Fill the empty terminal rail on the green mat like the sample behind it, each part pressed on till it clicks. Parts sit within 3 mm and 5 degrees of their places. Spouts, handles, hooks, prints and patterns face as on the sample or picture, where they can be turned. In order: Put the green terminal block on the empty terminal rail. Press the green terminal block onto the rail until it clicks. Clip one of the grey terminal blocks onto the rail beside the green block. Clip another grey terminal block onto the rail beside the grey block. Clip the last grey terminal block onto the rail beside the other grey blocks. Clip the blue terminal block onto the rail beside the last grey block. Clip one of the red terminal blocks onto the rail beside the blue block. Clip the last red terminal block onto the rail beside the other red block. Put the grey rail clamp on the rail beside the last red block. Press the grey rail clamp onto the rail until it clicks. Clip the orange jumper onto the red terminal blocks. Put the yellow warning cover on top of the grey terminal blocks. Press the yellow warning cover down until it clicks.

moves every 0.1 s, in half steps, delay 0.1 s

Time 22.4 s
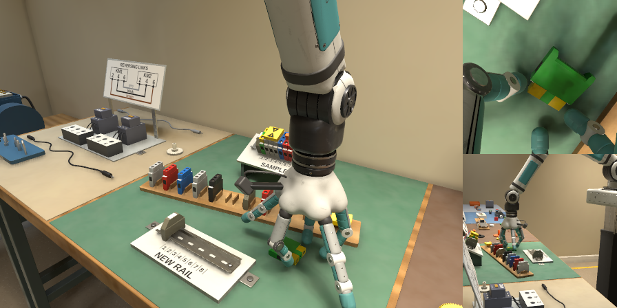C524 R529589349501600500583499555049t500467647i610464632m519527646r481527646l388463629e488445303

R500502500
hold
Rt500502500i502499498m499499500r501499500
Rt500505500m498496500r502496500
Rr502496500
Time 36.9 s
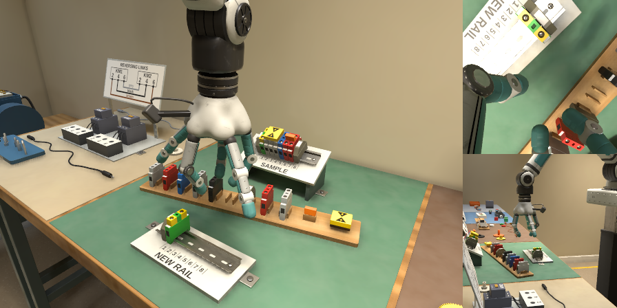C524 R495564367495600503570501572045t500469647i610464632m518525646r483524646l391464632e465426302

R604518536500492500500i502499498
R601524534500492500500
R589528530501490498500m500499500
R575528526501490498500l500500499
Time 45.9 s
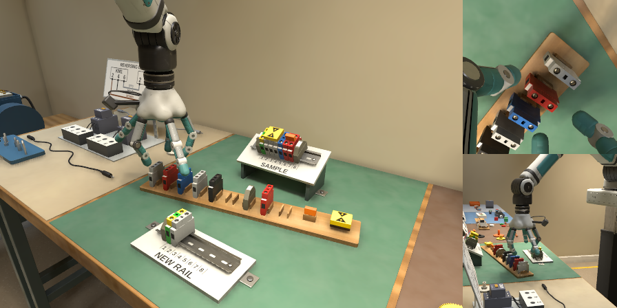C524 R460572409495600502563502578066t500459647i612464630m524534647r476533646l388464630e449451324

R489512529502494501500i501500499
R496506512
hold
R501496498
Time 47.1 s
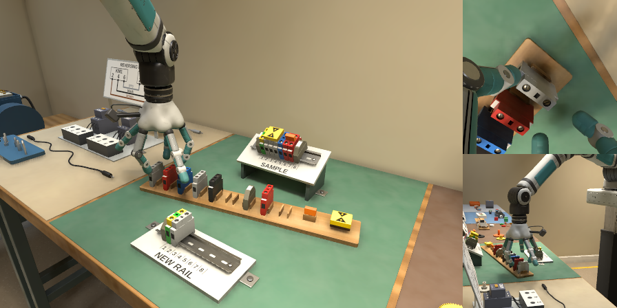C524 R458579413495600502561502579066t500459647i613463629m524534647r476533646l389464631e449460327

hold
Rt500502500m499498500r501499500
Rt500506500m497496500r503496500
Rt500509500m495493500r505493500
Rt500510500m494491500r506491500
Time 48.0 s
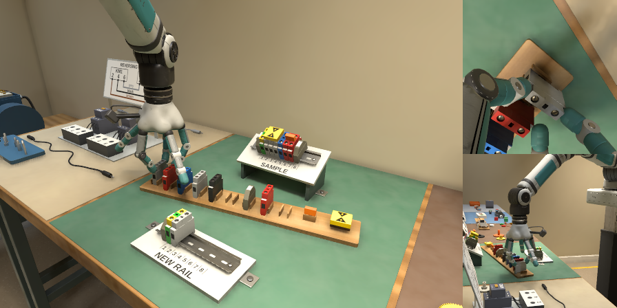C524 R458579413495600502561502579039t500473647i613463629m517523647r483523647l389464631e449460327

Rt500503498i496501504m498497498r501498499l501500500
R502490497500502500500t500504498i495501504m497496498r502498499l501500501
R502480497500504500500i494502505r501498500l501500501
R502464497500506500500
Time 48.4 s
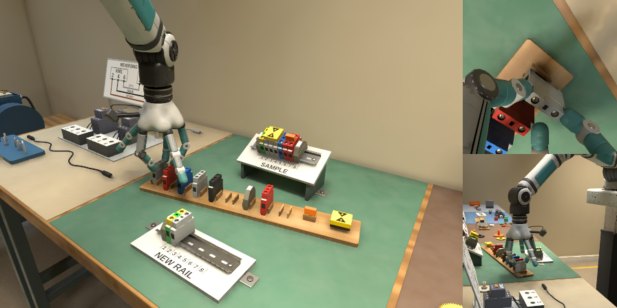C524 R458578413495600502562501579036t500475646i609464633m516523647r485520646l392465634e449459327

R504452491500506500500i496501503m498495499
R511440474500506500500
R522440452500506500500
R532448430500508500500l501500501
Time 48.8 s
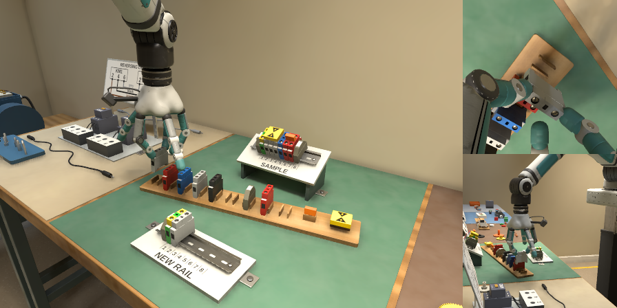C524 R461566408495600503565501576035t500475646i604466636m516523647r486519646l392465633e449447322

R538464412500508500500
R542478405500506500500
R542488402499506502500
R543496401499506502500
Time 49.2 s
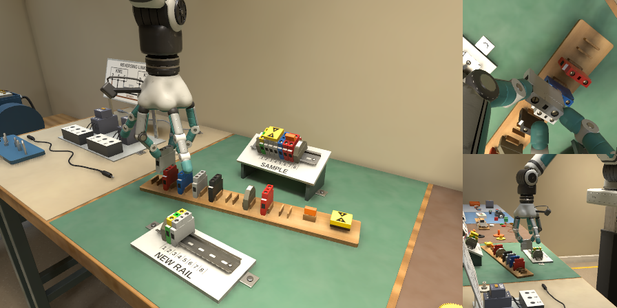C524 R469561388495600503569501572035t500475647i604466636m516523647r486519646l392465634e453432311

R543502401498508499500
R542506402498508499500
R541510407500506500500
R536510418500506500500
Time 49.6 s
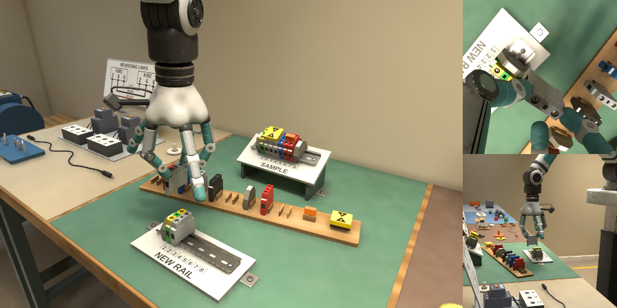C524 R477562370495600503573501569035t500475647i604466636m516523647r486519646l392465634e456425304

R530510433498508499500
R522506452
R513504468499504502500
R506502485
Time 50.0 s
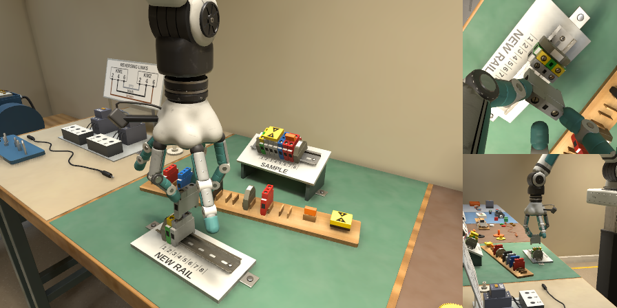C524 R482564357496600503576501565035t500475647i604466636m516523647r486519646l392465634e460421298

R502500494
hold
hold
R497504498499500492500
R494510498499502484500
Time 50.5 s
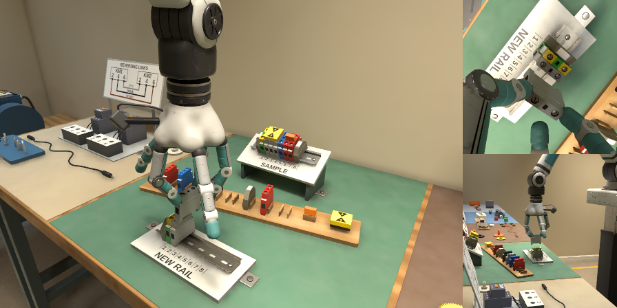C524 R483565356495600503576502565035t500475647i604466636m516523647r486519646l392465634e461421298

R493522500
R497532500501500496500
R500538500
R498536499
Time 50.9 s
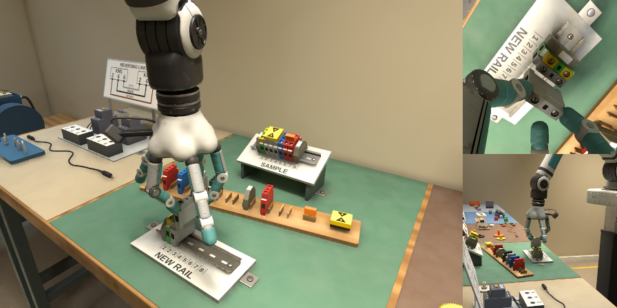C524 R482569356502600503577497564035t500475647i604466636m516523647r486519646l392465634e459423301

R500528497
R500522497
R500516497
R500512500
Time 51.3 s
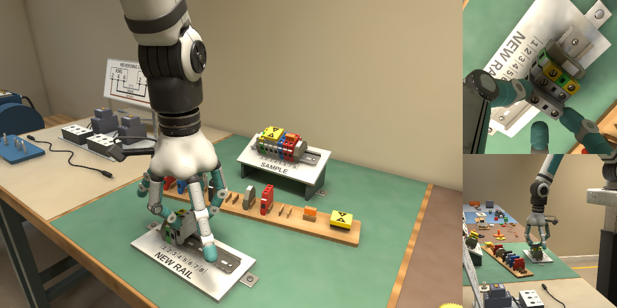C524 R482577356502600503576497564035t500475647i604466636m516523647r486519646l392465634e461428305

R500510500
R500512497
R500512497
R501518496
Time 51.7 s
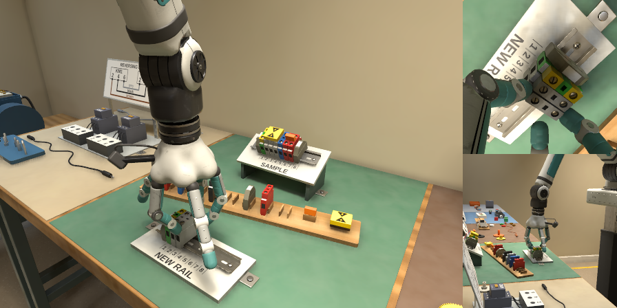C524 R482579357502600503576496564035t500475646i604466636m516523647r486519646l392465634e461429306

R502522497
R502526497
R501528496
R501530496
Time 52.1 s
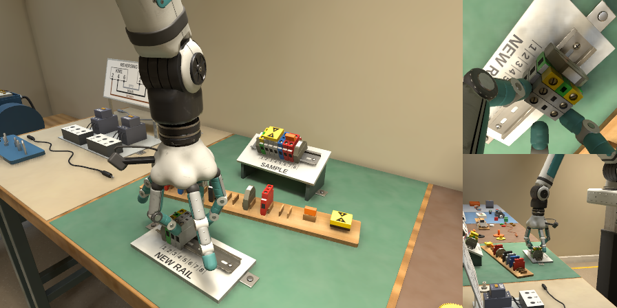C524 R482579357502600504576496564036t500474646i604466636m516523646r486519646l392465634e461429307

hold
R502528497
R502518497
R502508497
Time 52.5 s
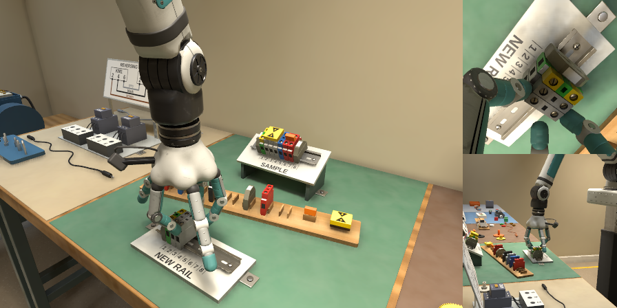C524 R482579357502600504576496564036t500474646i604466636m516523646r486519646l392465634e461429307

R501500496
R501494496
R500490497
R501490498
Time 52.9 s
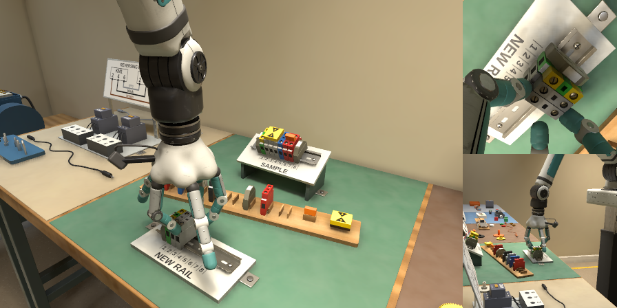C524 R482579357502600503577496564036t500474647i604466636m516522647r486519646l392465634e461429306

hold
hold
hold
R501482498502498501500m499498499
R500466500500496503500t500501500m500499500
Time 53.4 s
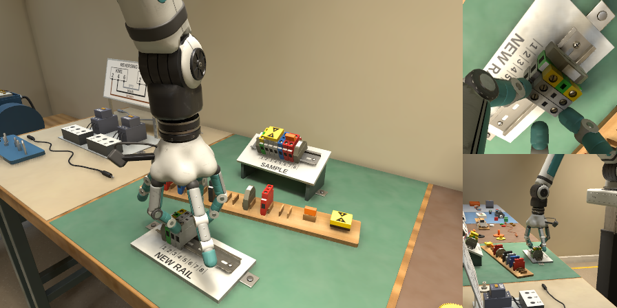C524 R482578357502600503576496564036t500474647i604466636m516522647r486519646l392465634e461428306

R502452514500494503500t500499500m501501500
R503448531499492502500t500495500i504499497m502503500r498503500l498499498
R506456558499490502500t500492500i506498495m504505500r496506501l496499497
R507470581499490504500t500490500i507498495m505507500r494509501l496499496
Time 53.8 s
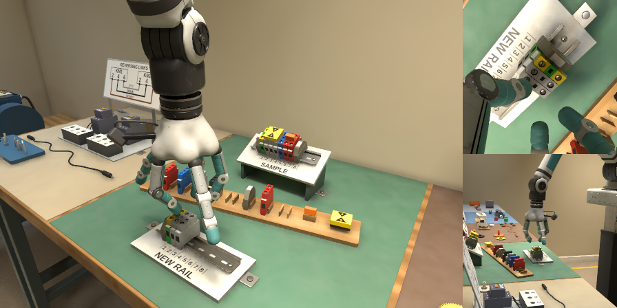C524 R482568362501600503573497568038t500472646i606465635m516523647r485521646l392464634e459425303

R509490592499490504500t500490501i505499496m506509500r493510501l496499496
R509504595500490503500t500491500m506508500r494509500
R508516593500490503500t500495500i501500499
R507522588502490504500
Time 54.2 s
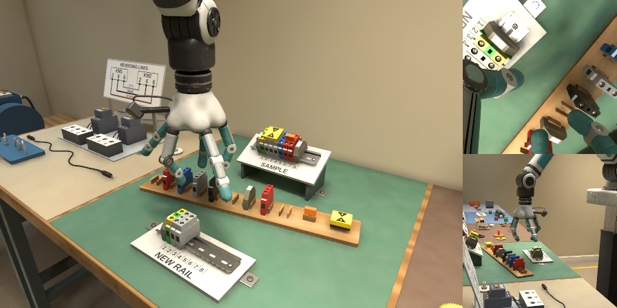C524 R484566379498600502568500573060t500461647i612464630m522531647r478530647l388463630e460432309

R506524575502490504500r499501500
R506522561500490503500
R505520542502492501500
R503514527502496501500i501500499
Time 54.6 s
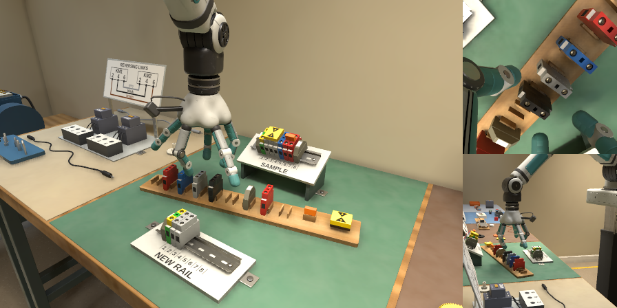C524 R485572398495600501562502578066t500459647i612464630m524534647r476533647l388463629e462449320

R502506511502498501500
hold
R501498498
hold
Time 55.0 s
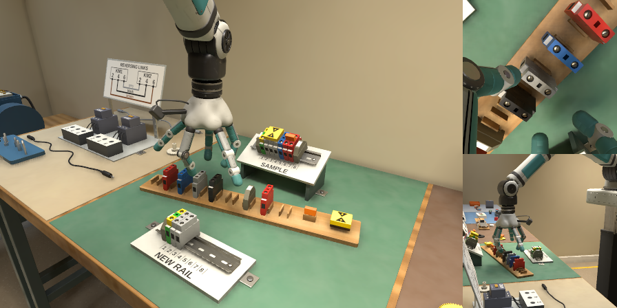C524 R485573401495600502561502579066t500459647i613464629m524534647r476533647l388463629e462451321

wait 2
R500512500
R500526500
R498528499
R498520499
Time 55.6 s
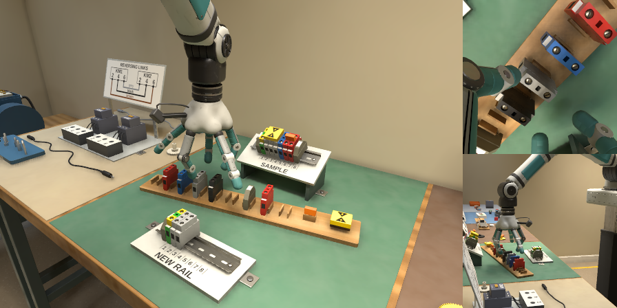C524 R485577401495600502561502579066t500459647i613464629m524534647r476533647l388463629e462454322

R500510497
hold
hold
Rt500502500m498498500r501498500
R501498498t500506500m496495500r503496500
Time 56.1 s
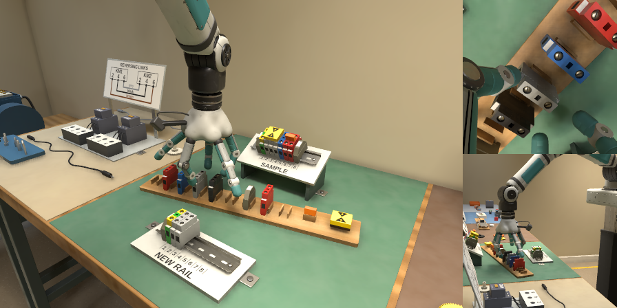C524 R485579401495600502561502579066t500459647i613464629m524534647r476533647l388463629e462455322

Rt500509500m495492500r505493500
Rt500510500m494491500r506491500
Rt500511500m493491500r507491500
Rt500505500m496495500r503496500
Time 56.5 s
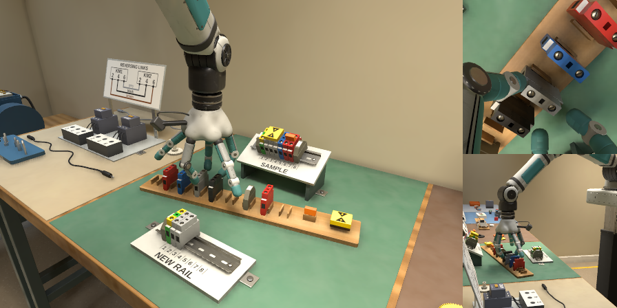C524 R485579401495600502561502579049t500468647i613464629m520527647r480527647l388463629e462455322

Rt500504500m497496500r503496500
Rt500503498i498500502m498497498r501498499l502501502
Ri496501504l504502504
R501492498500502500500t500504499i495501504m497495498r502498499l505502504
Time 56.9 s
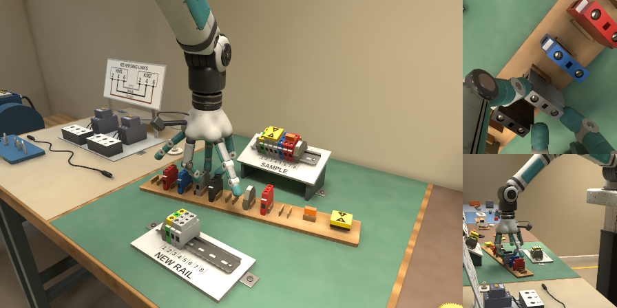C524 R485579401495600502561502579037t500474647i612464629m516523647r485521646l388464630e462455322

R501482498i495502505l506502505
R501466496500504500500i496501504
R500454490500508500500i496501503l503501503
R500444476500510500500i499500500
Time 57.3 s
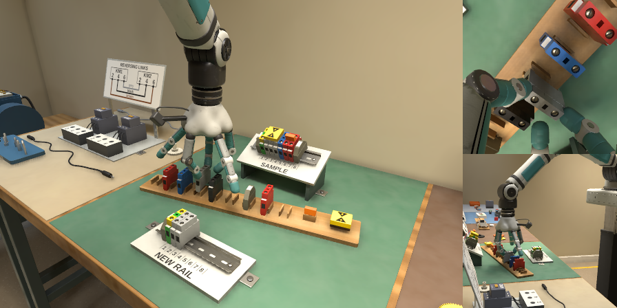C524 R485576401495600502562502578036t500474647i608465634m516523648r486519646l394466635e462452321

R501442457500508500500
R502452431500508500500
R502464411500508500500l499500499
R501480401500508500500
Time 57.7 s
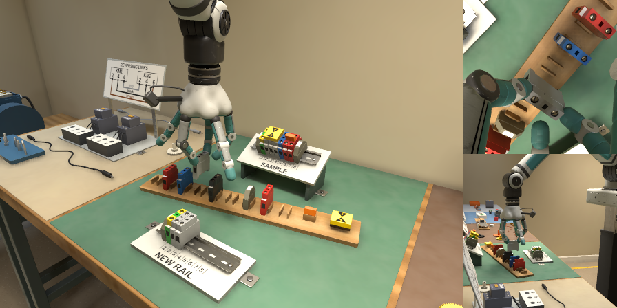C524 R485564390495600503568501573035t500474647i603467638m516523648r486519646l396466637e461435311

R502490399499508502500
R502500399499508502500l501500501
R502504403500508500500
R500508417498508499500
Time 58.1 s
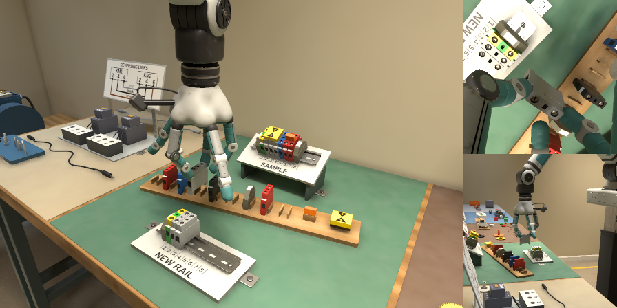C524 R485562371495600503572501570035t500474647i603467638m516523648r486519646l395466636e461426303

R501508432497508500500l499499499
R502506452499506502500l497499498
R502504470500504500500
R500502483
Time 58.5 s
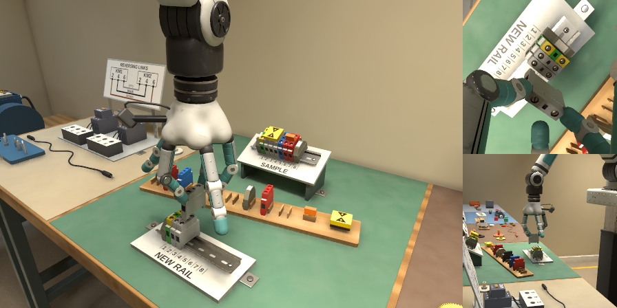C524 R485564356495600503576501565035t500474647i603467638m516523648r486519646l393465635e462421297

hold
hold
hold
R497504500496502495500
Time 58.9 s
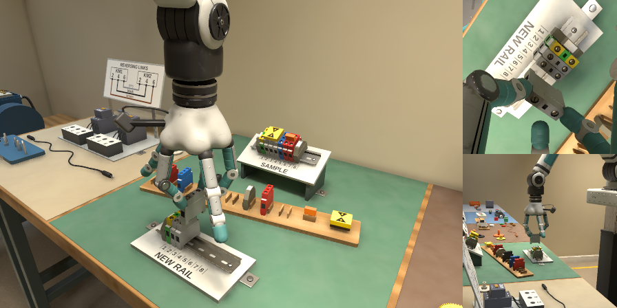C524 R485565354495600503576501565035t500474647i603467638m516523648r486519646l394466636e462421297

R494510501494504491500
R494522501496502492500
R498532499
R500536497
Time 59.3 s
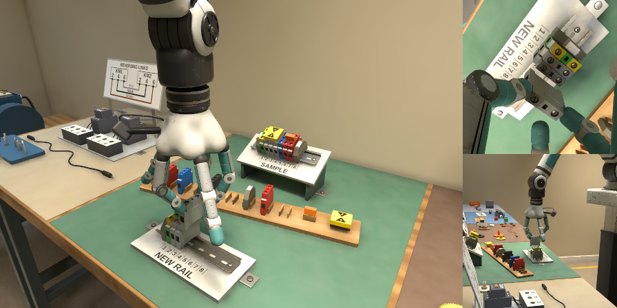C524 R484570355500600500577500564035t500474647i603467638m516523648r486519646l394466636e461424301

R500534500
R498530499
R498524499
R498516499
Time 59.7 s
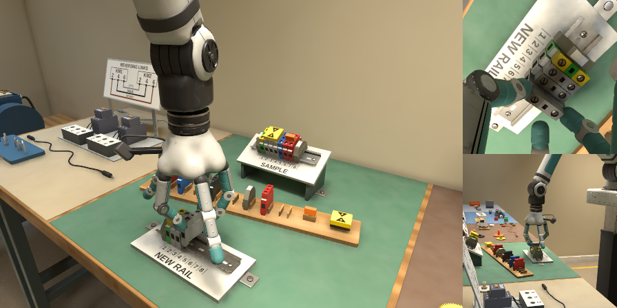C524 R484577355500600500577500564035t500474647i603467638m516523648r486519646l394466636e462428305

R500510497
R501510498
R501512498
R501512498
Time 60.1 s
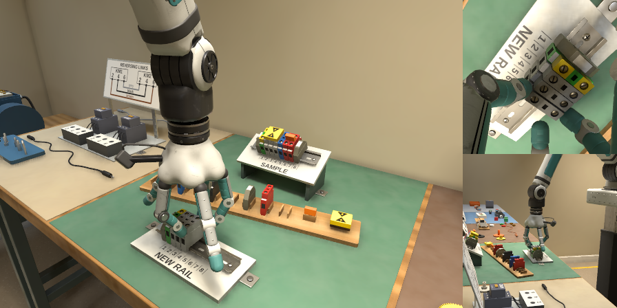C524 R484579355500600500577500564035t500474647i603467638m516523648r486519646l394466636e463429306

R501516498
R501522498m499494498
R501526496m498495498
R501528496
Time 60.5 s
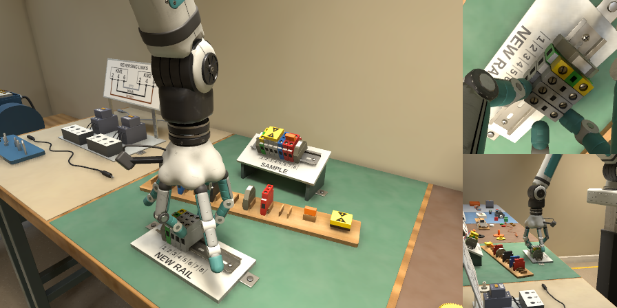C524 R484579355500600501577500564035t500474646i603467638m515523647r486519646l394466636e463430306

R501528496
R502528497
R502526497
R502518497
R502508497
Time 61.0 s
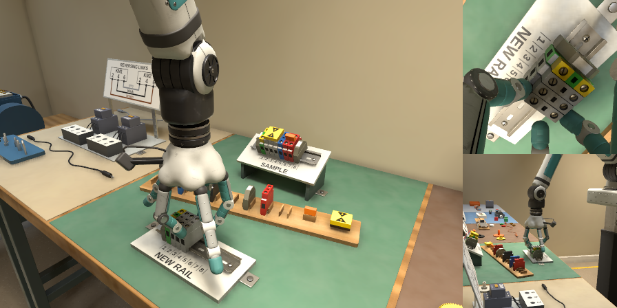C524 R484580355499600501577500564035t500474646i603467638m515523646r486519646l394466636e463430306

R502498497
R501492498
R500490497501500498500
R500490497
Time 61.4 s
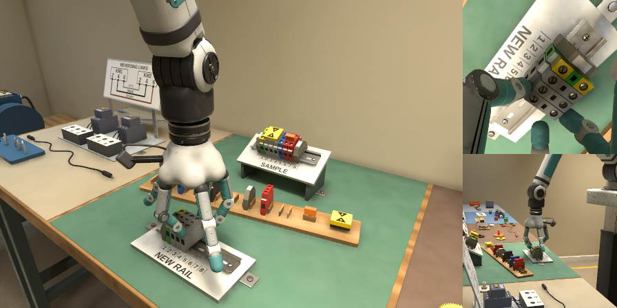C524 R484579355500600500577500564035t500473647i603467638m515522647r486519646l394466636e463430306

Rt500505498m498497499
R501494498
hold
hold
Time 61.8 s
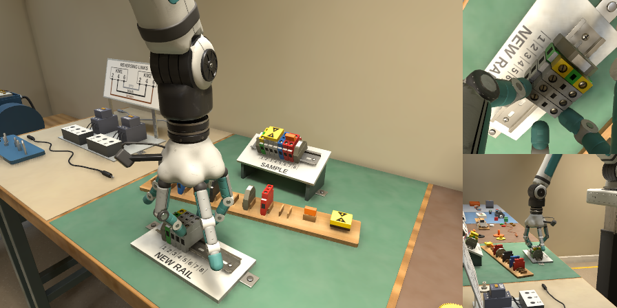C524 R484578355500600501577499564035t500474647i603467638m515523647r486519646l394466636e463429305

R501482498500498500500t500503499i504499497m499497499
R500464503500496500500t500501500i501500499m500499500l499500500
R497450518502492501500t500499500i500500501m501501500
R494448537500490503500t500495500i504499497m502504500r497503500l497499497
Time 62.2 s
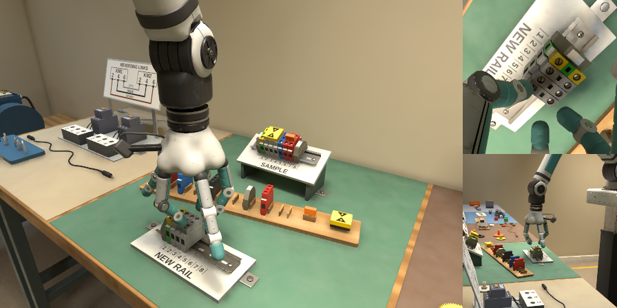C524 R484573356500600501576499565033t500475647i602467638m515521647r486519646l394466636e462426303

R488458565500490503500t500494500i506498495m504505500r496506501l495498495
R482474588500490503500i508497493m503503500r496505501l494498495
R480492598500490503500
R480504598500490503500
